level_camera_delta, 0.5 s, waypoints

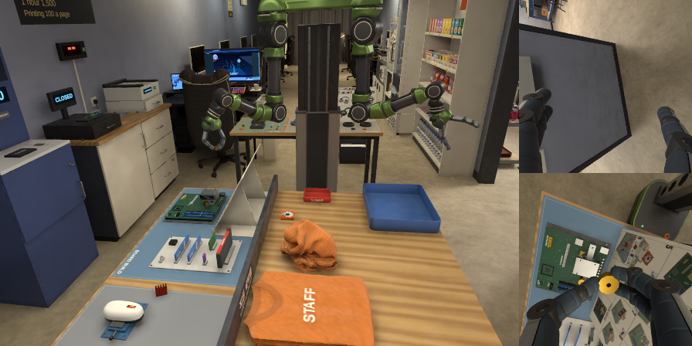R -237 530 1575, 5 100 2, 97 -6 25, 12, tips 0 -14 143, 12 14 145, -12 16 145. L 868 501 1477, 65 62 -44, -51 78 35, 126, tips 0 75 145, 12 -74 147, -12 -74 147. Base. Camera 1624, -2 39 92, 100 5 0

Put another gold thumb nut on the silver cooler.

R496674503499501501488t500531482i500471484m500467481 L500500500500500500500 B500500500
